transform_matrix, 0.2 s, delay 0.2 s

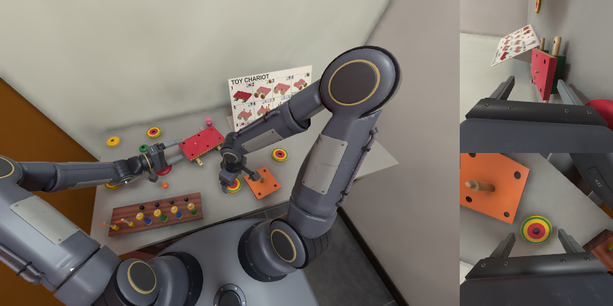R 322 -119 44, 0 0 -100, -63 77 0, 91. L 509 58 77, 34 -91 -23, -8 21 -97, 90. Base. Camera 41 -20 669, 54 -17 -82, -29 -96 0
right matrix: -0.775 -0.632 0.000 0.322 -0.632 0.775 0.002 -0.119 -0.001 0.002 -1.000 0.044; gripper: 0.091
left matrix: -0.938 -0.081 0.337 0.509 -0.347 0.211 -0.914 0.058 0.003 -0.974 -0.226 0.077; gripper: 0.090
base: 0.000 0.000 0.000

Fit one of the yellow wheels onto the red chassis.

right matrix: -0.775 -0.632 -0.001 0.323 -0.632 0.775 0.002 -0.119 -0.001 0.002 -1.000 0.044
left matrix: -0.941 -0.080 0.329 0.517 -0.338 0.210 -0.917 0.038 0.005 -0.974 -0.225 0.073
base: 0.000 0.000 -0.001
